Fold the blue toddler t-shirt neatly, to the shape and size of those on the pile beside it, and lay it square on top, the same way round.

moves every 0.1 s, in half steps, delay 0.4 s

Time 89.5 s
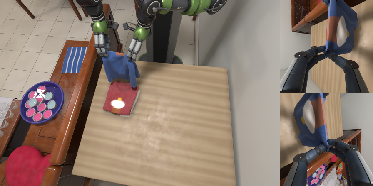C567 R448641358501570428482430431001t500492641i512510644m488510645e473614464 L480641350458569440518571569000t500507641i512490646m488492645e571621410

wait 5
R502500504 L502500504500498498500
R502502508502500500500 L502502508502498498500
R502504510 L504504510
R503504512 L505504512504500500500
R505504512502500500500 L505504512504500500500
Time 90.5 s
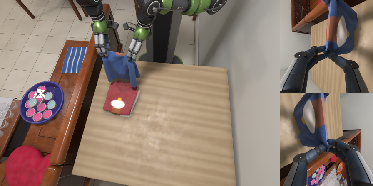C567 R448641358501570428482430431001t500492641i512510644m488510645e473614464 L480641350458569440518571568000t500507641i512490646m488492645e571621410

R505506512504500500500 L505504512504500500500
R505506512 L505506512504500500500
R503508512504500498500 L505508512504500498500
R503508512504500498500 L503510512506500498500
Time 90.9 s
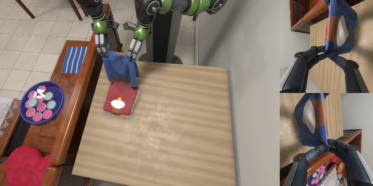C567 R448642360501570429482430431001t500492641i512510644m488510645e473613465 L481642351459570441518569570000t500507641i512490646m488492645e571621410

R502510510504500498500 L502510510506500498500
R504512510504500500500 L502510508506500500500
R504514508504500500500 L502512508506500500500
R504516508506500500500 L502516508508500498500
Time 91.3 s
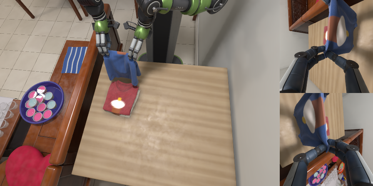C567 R448643361501572430481432429001t500492641i512510644m488510645e474613466 L481643353460571443519568571000t500507641i512490646m488492645e572621410

R502518506506500498500 L502518508508500498500
R500518506 L502518504508500498500
R500516502504500498500 L502516502
R500514500 L500514500504500500500
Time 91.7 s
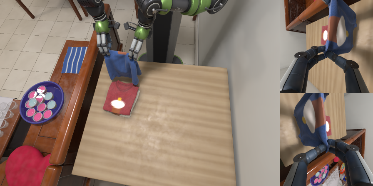C567 R449646363502573432481434428001t500492641i512510644m488510645e474613467 L481645354460574445519565573000t500507641i512490646m488492645e572621410

R500510494 L500512496
R497508488 L497510488
R497506482 L497506482
R495506478498498502500 L495506476
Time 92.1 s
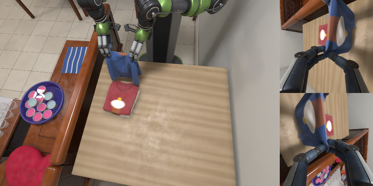C567 R449649364502575434480436426001t500492641i512510644m488510645e474613466 L482648355461576448520562576000t500507641i512490646m488492645e572621410

R493506474 L495506474
R493506472 L493506472
R493506474498500500500 L493504472
R495504474 L493504474
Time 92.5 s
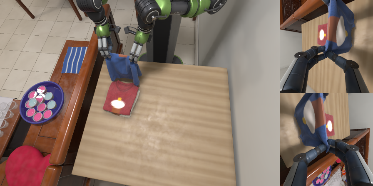C567 R448650361503575434480436426001t500492641i512510644m488510645e473614464 L481650352461577449520561576000t500507641i512490646m488492645e570621409

R493504474 L495504476
R495504474498500500500 L495504474
R493504474 L495504474
R495504474 L493502474
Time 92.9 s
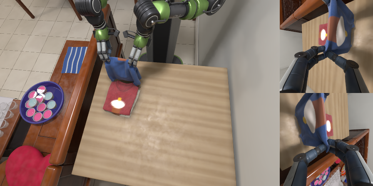C567 R447651357503575434481435426001t500492641i512510644m488510645e471616460 L480651348461577449520561576000t500507641i512490646m488492645e567621408

R493502474498500502500 L495502474
R493502474 L493504472
R493502474496500502500 L493504472
R493504472 L493504474
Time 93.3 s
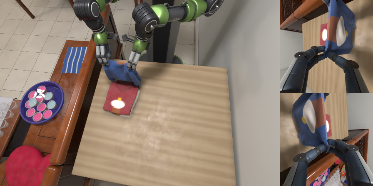C567 R446652352503574433480435427001t500492641i512510644m488510645e469617456 L479652344461577449520561576000t500507641i512490646m488492645e565621406

R495506472498500500500 L495504474
R495506474 L495504474
R495506474 L495506474
R495508476 L495508474
